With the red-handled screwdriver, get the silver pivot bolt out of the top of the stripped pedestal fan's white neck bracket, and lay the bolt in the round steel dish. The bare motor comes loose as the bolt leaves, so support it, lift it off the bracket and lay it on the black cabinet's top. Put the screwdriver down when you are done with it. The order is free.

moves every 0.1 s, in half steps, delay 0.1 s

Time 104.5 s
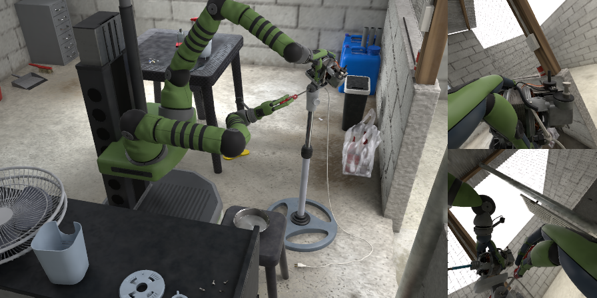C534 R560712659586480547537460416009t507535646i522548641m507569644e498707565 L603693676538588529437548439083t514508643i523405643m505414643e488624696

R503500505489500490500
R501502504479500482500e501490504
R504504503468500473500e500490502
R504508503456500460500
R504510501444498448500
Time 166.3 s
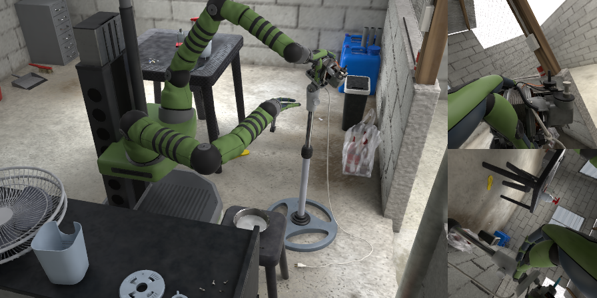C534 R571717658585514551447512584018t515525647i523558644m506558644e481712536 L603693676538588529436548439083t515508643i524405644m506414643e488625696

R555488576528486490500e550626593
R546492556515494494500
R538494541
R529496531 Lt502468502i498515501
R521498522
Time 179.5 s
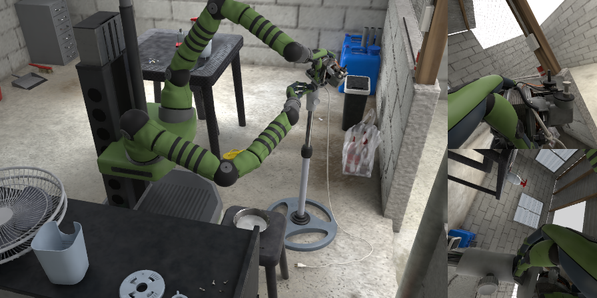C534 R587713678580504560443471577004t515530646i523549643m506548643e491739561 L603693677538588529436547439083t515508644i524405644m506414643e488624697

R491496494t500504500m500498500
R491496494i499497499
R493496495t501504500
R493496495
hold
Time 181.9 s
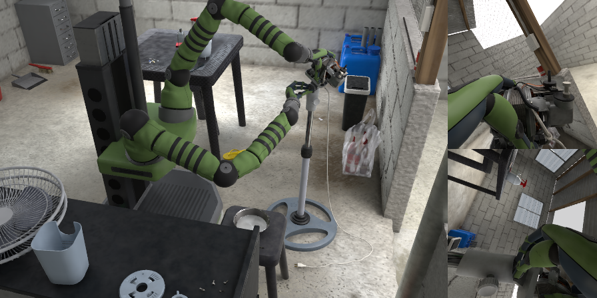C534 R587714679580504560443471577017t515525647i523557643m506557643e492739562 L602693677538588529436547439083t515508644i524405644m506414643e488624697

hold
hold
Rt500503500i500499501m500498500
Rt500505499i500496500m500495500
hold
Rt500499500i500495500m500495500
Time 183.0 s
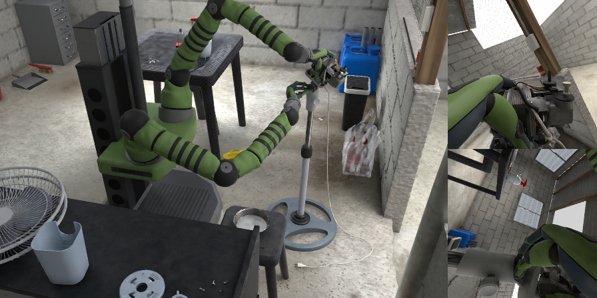C534 R588714678580504560443471577007t515531647i523553643m506552644e492739562 L603693676538588529436548439083t515508644i524405644m506414643e488624697

Rt501509500
Rm500497498
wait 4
R496496501
R492496499
R490496496
R487498494
R487498492t500508499m500499500
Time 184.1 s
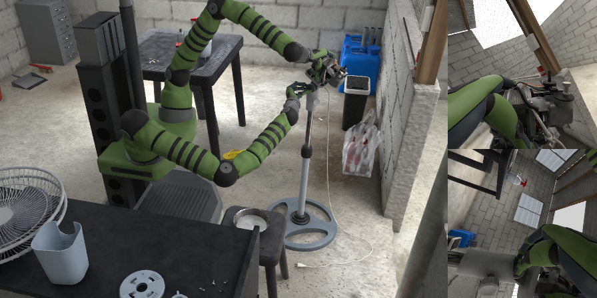C534 R587714678580504560443471577005t515531647i523552643m506551643e491739561 L603693677538588529436547439083t515508644i524405644m506414643e488624697

R487498492
R489496494i500498499m500498499
R489496494t500504500i500498500m500497499
R490496496 Lt506467502i498515501
hold
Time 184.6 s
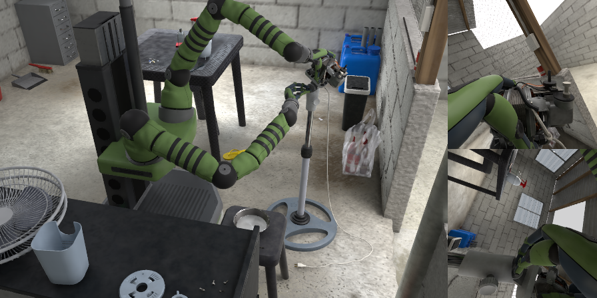C534 R585714676580504560443471577002t515534646i523550643m506551644e490739559 L603693677538588529436547439083t515508644i523405644m506414643e488624697

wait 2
Rt500503500m500499500
Rt500501500i500501500m500501500
Rt500499500
Rt500498500i500502500m500502500
Rt500498500i500503500m500503500
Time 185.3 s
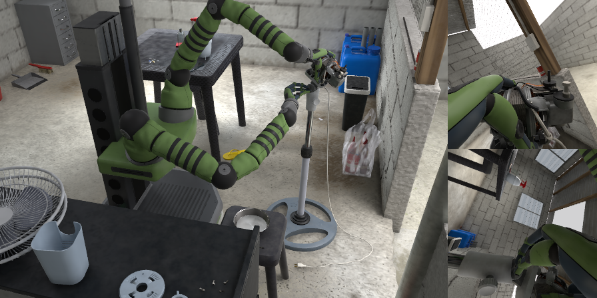C534 R585714676580504560443471577005t515532646i522551643m506552644e490739559 L602693677538588529436547440083t515508644i523405643m506414643e488624697

Rt500497500i500503500m500503500
Rt500494500i500505500m500505499
Lt504467501m500519494
Rt500496500i501503501
hold
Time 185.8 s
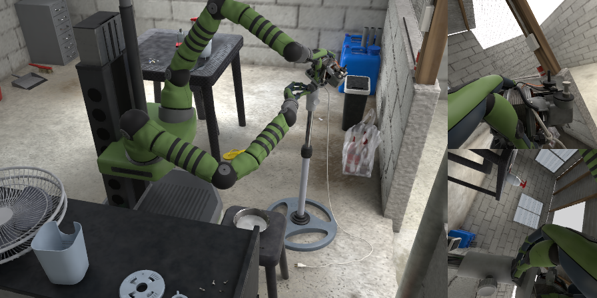C534 R585714676580504560443471577017t515526646i523557644m506558643e490739559 L602693677538588529436547440083t515507643i523405643m506414643e488624697

hold
Rt500499500
hold
Rt500499500
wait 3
L497490495
L497492495
hold
hold
R502498502 L496492497
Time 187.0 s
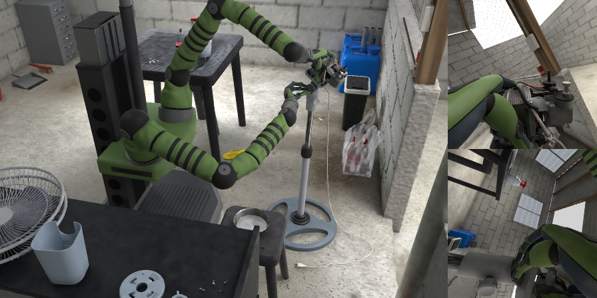C534 R585714676580504560443471577018t515525646i523557644m506558643e490739559 L603693676538588529436548440083t515507643i523405643m506414643e488624697

R507498507
R511498510
R510496512
R507496509
R503496507
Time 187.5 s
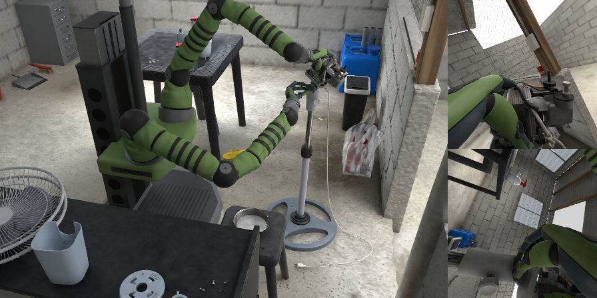C534 R587713678580504560443471577018t515525646i523557644m506558643e491739562 L602693677538588529436548440083t515507643i523405643m506414643e488624697

R502498502
hold
Ri500501500
Ri500495500m500495500
hold
Ri500495500m500495500
Ri500495500m500495500
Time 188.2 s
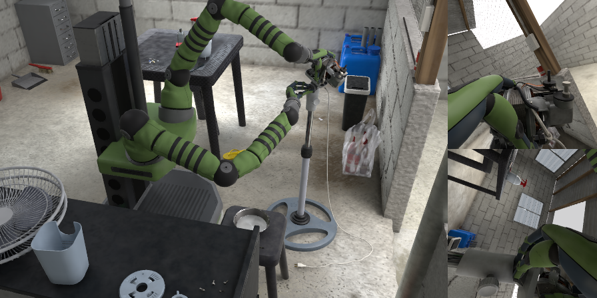C534 R587713679580504560443471577015t515524646i523553644m506554644e492739562 L602693677538588529436548440083t515507643i523405643m506414643e488624697

Ri500495500m500495500
Ri500495500m500495500
Ri500495500m500495500
Rt500503500i499499499m499500500
Rt500507500i499498498m499500499
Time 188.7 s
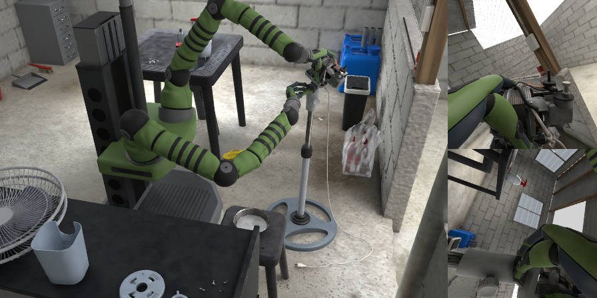C534 R587713679580504560443471577007t515524646i524546644m506547644e492739562 L602693677538588529436548440083t515507643i523405643m506414643e488624697

Rt501511500i498496497m500500498
hold
Rt501509500i498493498m500497499
hold
hold
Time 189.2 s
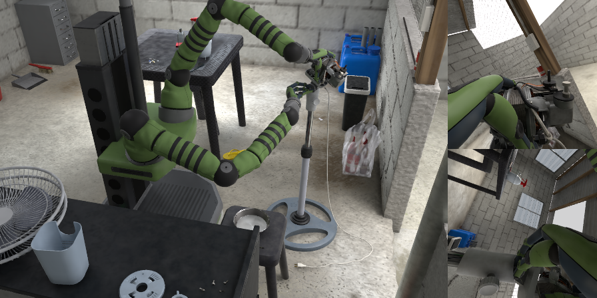C534 R587714679580504560443471577004t515528647i523546644m506547643e492739562 L602693677538588529436547440083t515507643i523405643m506414643e488624697

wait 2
R496496499
R494496499
R492496497
R489498492
R485498490 Lt503468502i500514501
R484498487
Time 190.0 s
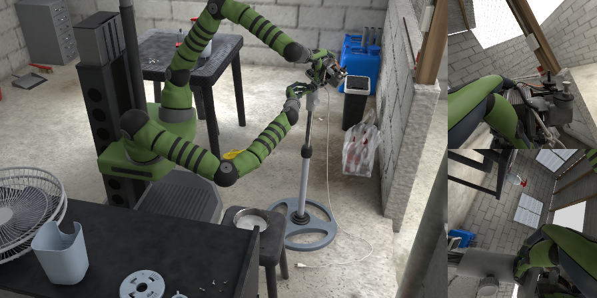C534 R587714678580504560443471577003t515528647i523546644m506547643e491739561 L602693677538588529436547439083t515507643i523405643m506414643e488624697

R486496488
R487498490t501509500i499494497m500497499
R489498492
hold
Rt500505500i499496499
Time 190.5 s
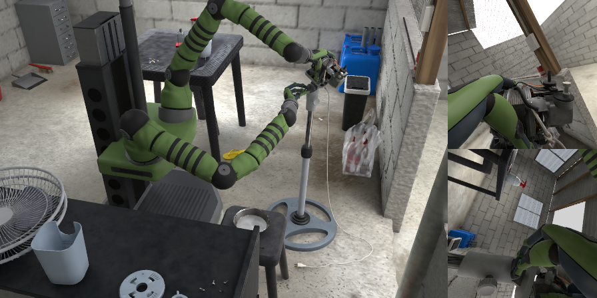C534 R584714676580504560443471577000t515532647i523544643m506547644e490739558 L602693676538588529436548439083t514508644i524406643m506414643e488624697

Rt500503500i499497499
hold
hold
R496496497
R494496497
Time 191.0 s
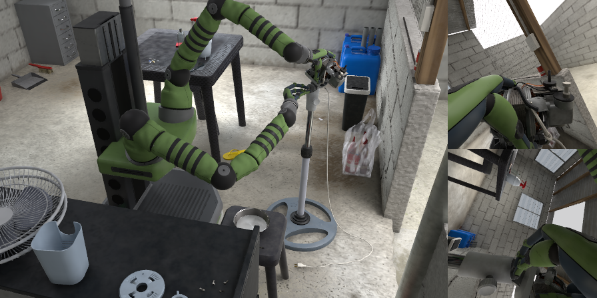C534 R584714676580504560443471577000t515531647i523544643m506547644e490739558 L602693676538588529436548439083t514508644i524406643m506414643e488624697

R493498495
R489498494 Lt505467502
R487498490
R485496490
R484498487
